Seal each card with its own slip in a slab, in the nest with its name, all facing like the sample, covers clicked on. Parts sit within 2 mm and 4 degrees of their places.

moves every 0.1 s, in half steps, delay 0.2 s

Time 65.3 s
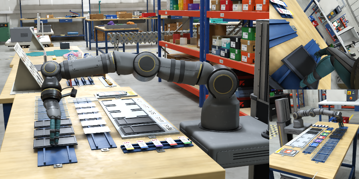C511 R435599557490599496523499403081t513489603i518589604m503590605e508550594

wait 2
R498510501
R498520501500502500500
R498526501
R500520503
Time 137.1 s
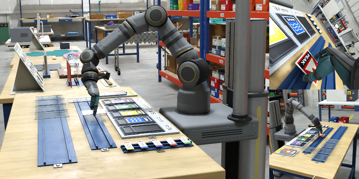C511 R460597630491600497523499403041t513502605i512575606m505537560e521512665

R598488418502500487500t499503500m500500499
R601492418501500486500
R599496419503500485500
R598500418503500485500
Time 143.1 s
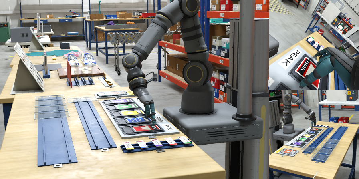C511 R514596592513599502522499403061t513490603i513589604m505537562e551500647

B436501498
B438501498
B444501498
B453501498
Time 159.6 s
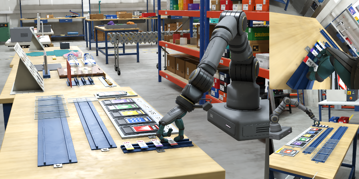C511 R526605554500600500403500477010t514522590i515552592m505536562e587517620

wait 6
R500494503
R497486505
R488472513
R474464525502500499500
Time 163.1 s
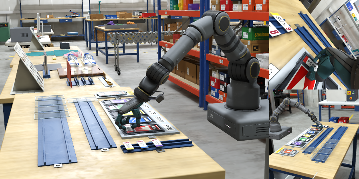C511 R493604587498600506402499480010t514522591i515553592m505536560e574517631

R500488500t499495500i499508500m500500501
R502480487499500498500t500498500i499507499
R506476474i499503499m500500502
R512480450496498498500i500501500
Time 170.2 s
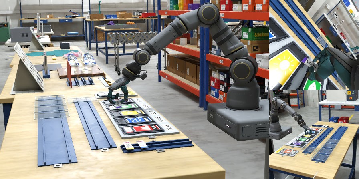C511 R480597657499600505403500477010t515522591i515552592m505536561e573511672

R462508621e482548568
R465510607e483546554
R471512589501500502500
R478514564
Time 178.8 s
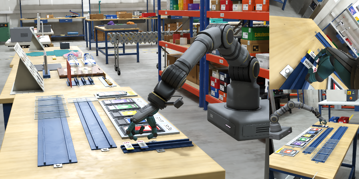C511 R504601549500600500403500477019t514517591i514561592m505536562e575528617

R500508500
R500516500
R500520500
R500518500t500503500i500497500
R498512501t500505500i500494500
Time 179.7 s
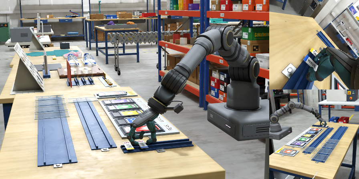C511 R504605549500600500403500477013t514521591i514556592m505536562e574529616

Ri500496500
Rt500499499i500499499m500500499
hold
hold
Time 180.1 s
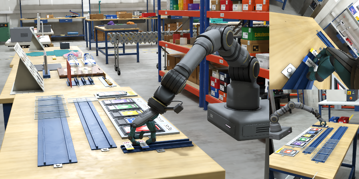C511 R504604549500600500403500477010t514522591i515552593m505536562e574529616

Rt500502499i500498499m500500499
hold
hold
R500494503t500501500
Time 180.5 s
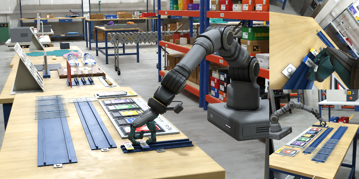C511 R504605549500600500403500477010t514521590i515552592m505536561e574529616

R498486504
R496476517
R492468533502500499500
R484468561
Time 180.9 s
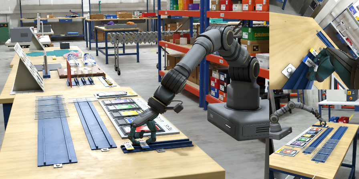C511 R504604549500600500403500477010t514522591i515552592m505536561e574529616

R479472582503500500500
R471478604504500502500
R468484615
R466490622503500500500
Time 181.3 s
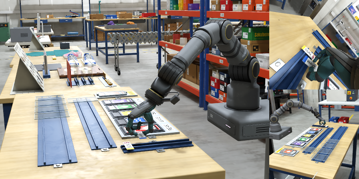C511 R502599558500600501403500477010t514522591i515552592m505536561e575523622

R467494624503500500500
R467498624506500500500
R467500624
R467504624506500500500
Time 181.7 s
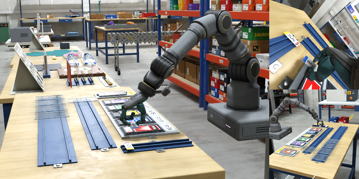C511 R496597578499600503403500477010t514522591i515552592m505536561e575515631

R469506620
R473510606503500500500
R477514589503500500500
R483518563
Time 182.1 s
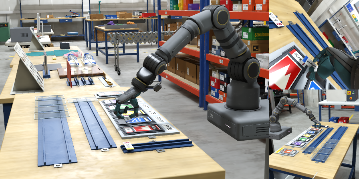C511 R490597600499600506403500477010t514522591i515552592m505536561e575511640

R488518542
R494512521
R498506510
hold
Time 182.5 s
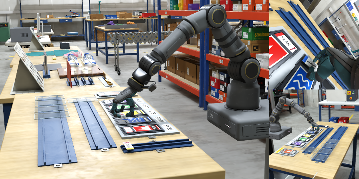C511 R487600613499600507403500477010t514522591i515552592m505536561e573511645

hold
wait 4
R499500498
hold
hold
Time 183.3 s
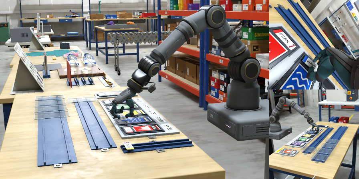C511 R487601614499600507403500477010t514522591i515552592m505536561e573511645

hold
R497502503498502501500
R496508501497504500500
R496510501497504500500
R497510500
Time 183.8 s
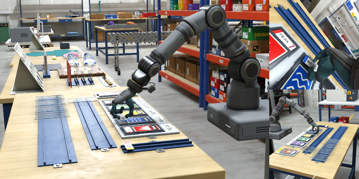C511 R486601614498600506403500478010t514522591i515552592m505536561e573511645

R499506498
R500506500i500499499
R500504500i500499500
Rt500499500i500501500
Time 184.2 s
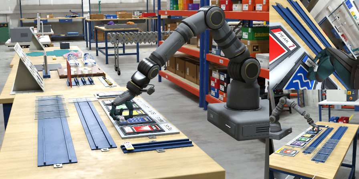C511 R486603613499600505402500479010t514522591i515552592m505536561e572512644

Rt500498500
Rt500497500i500502500
R500494500t499493500i499509500m500500501
R500488497t500496500
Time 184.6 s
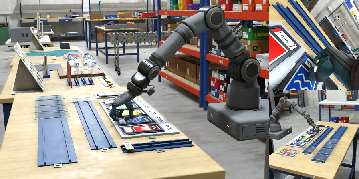C511 R486604613499600506402500479011t514521591i515553592m505536561e572512644

R502482487t500499499i499506499
R508478472497500500500
R514480449496498498500t500501500
R519484428494498500500
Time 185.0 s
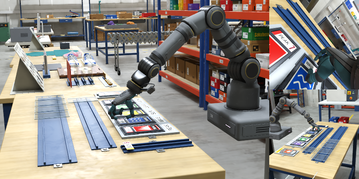C511 R486602612499600505402500479019t514517591i514561592m505536562e572512644

R523492417496498498500e503506476
R523496414494498500500
R520502425495498497500
R516506439
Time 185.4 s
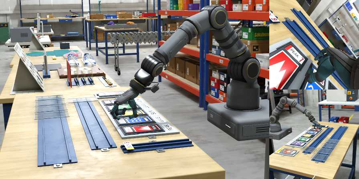C511 R490599599499600503402500478019t514517591i514561591m505536562e574512641

R508506464
R504502483
R500500500498500501500
hold
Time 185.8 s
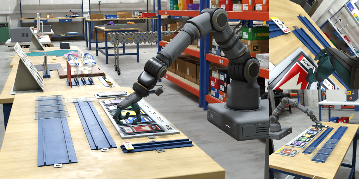C511 R492600589500600501403500477019t514517591i514561591m505536562e573514637

hold
R500498500
R499496498
R501488489
R500480476
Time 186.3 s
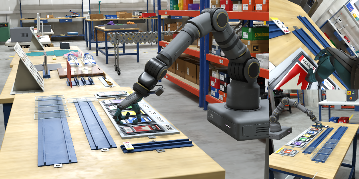C511 R493600589500600500403500477019t514517591i514561591m505536562e574514637

R501476452
R501478428
R500486402
R501492385
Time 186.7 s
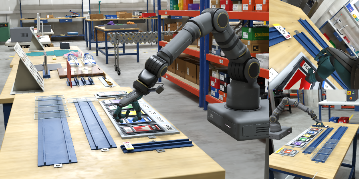C511 R493597584500600500403500477019t514517591i514561591m505536562e574514636

R500498375
R502504377
R501512391
R502518411
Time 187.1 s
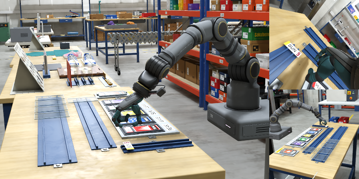C511 R493596564500600500403500477019t514517591i514561591m505536562e571522626

R500520439
R500520460
R498514483
hold
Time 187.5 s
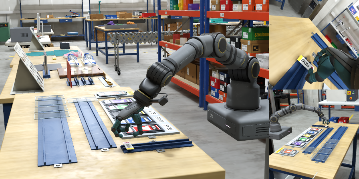C511 R493599549500600501403500477019t514517591i514561591m505536562e568536616

hold
hold
R500510500499500498500
R499518498
R499522498
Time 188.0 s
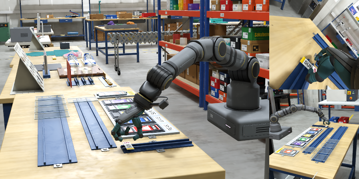C511 R493601547500600500403500477019t514517591i514561591m505536562e568539615

R498518501t500503500i500497500
R498510501t501505500i501495500
R500506503
Ri500495500
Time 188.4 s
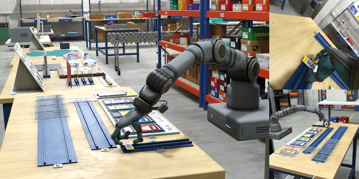C511 R493604546500600500403500477018t514517591i514560591m505536562e567541614

Rt500502499i500495500
Rt500502500
Rt500502500i501495500
Rt500499500i500499500
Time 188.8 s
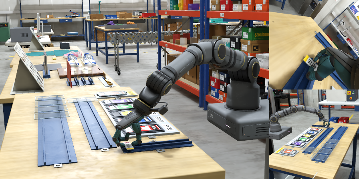C511 R493605546500600500403500477011t515522591i515554591m505536562e567541614

hold
Rm500500499
Rt500501499i500498499
hold
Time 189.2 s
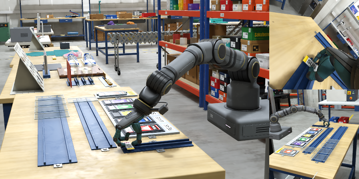C511 R493605546500600500403500477010t514522591i515552592m505536562e567541614

hold
R498492501
R498486504
R497476518
R494470539
R491470569501500502500
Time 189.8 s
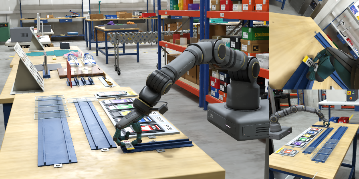C511 R493604546500600500403500477010t514522590i515552592m505536561e567541614

R488474593503500500500
R485480614
R484484625503500500500
R482488632503500500500
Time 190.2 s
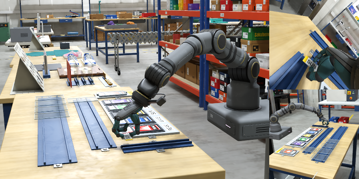C511 R492599556500600500403500477010t514522590i515552592m505536561e569531620

R483492633
R482494635503500500500
R483496633
R482496632506502500500
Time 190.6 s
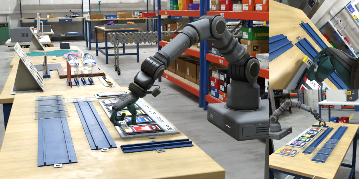C511 R489597578499600502403500477010t514522590i515552592m505536561e570519631

R482500632
R482502632
R482504632503500500500
R482504632
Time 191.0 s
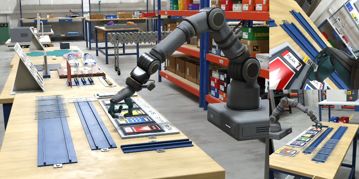C511 R485597602499600504403500477010t514522590i515552592m505536561e572513642

R482508626503500500500
R485510614503500500500
R487514596
R491516569
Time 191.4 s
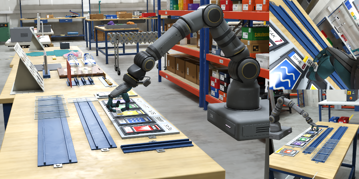C511 R482598625499600505403500477010t514522590i515552592m505536561e572511653

R492518546
R497512524
hold
R500500503
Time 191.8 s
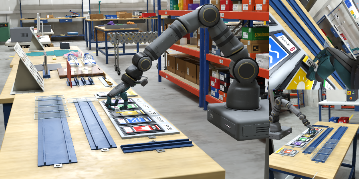C511 R480600639499600506403500477010t514522590i515552592m505536561e570511660

hold
hold
R498504501
R499508498
R499510498501500502500
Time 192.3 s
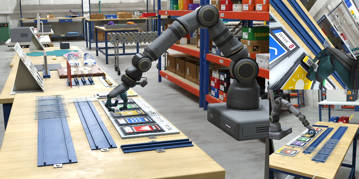C511 R480601640499600506403500477010t514522590i515552592m505536561e570511660

R499510498
R499508498
R500506500t500501500i500499500
R500504500
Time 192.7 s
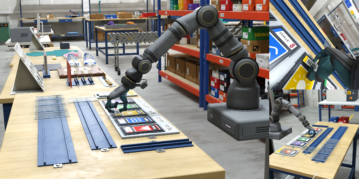C511 R480603639498600507403500477010t514522590i515552592m505536561e569512659

Rt500499500i500501500
R500502500t500498500
R500500500t500497500i500502500
R500494500t499494500i499508500m500500501
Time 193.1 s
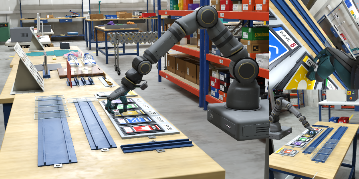C511 R480604639498600507403500477010t514522590i515553592m505536561e569512659

R498488501t499496500
R496480514497500500500t499499500
R494476529496500498500t500501500
R489478555493500498500t500501500
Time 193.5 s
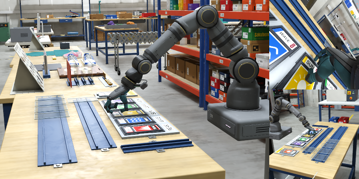C511 R480603639498600507403500477019t514517591i514560592m505536562e569512659

R488486571492500497500
R485496574490500498500
R488502563
R492504539
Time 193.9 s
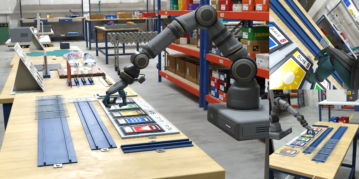C511 R478599649499600503403500477018t514518591i514561592m505536562e570512667

hold
hold
R500500500499500498500
hold
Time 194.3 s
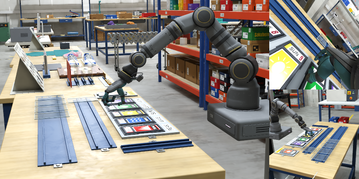C511 R477600655500600501403500477018t514518591i514561592m505536562e569514674

hold
R500494500
R500488500
R500480500
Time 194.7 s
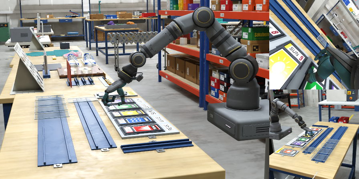C511 R477600655500600500403500477018t514518591i514561592m505536562e569514674

R500478500e510496505
R500482500e508498506
hold
hold
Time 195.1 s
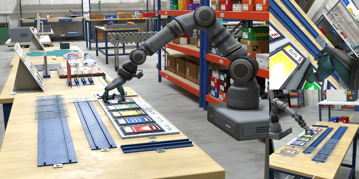C511 R477597655500600500403500477018t514518591i514561592m505536562e570513674

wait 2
Rt500498503i500503504m500500504
Rt501491510i500512511m499505519
Rt502480513i502522512m498524537
Rt501476510i503524508m498544538
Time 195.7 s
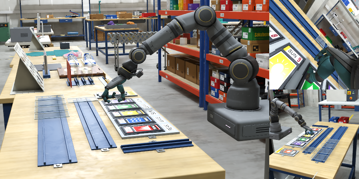C511 R477596655500600500403500477019t514517591i514562593m505536562e571513675

Rt499480503i504515502m499547524
Rt498489500i503507500m500534508
Rm500517500
hold
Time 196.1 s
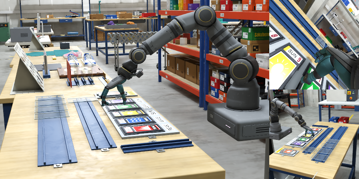C511 R477596655500600500403500477074t515494604i516587604m503573605e571513675

hold
B503496500
B508488500
B515478500
